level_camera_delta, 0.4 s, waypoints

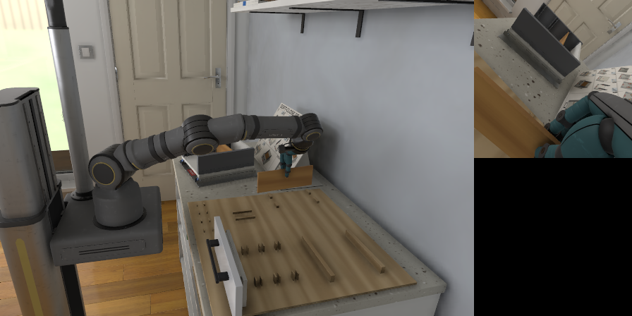R 171 456 1012, 0 100 0, -25 0 97, 1, tips 13 32 105, 20 45 106, 3 47 105. Base. Camera 627, 1 37 93, 100 -2 0

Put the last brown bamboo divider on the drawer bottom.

R405462629501556499499t502518493i497488495m500495497 B500500500
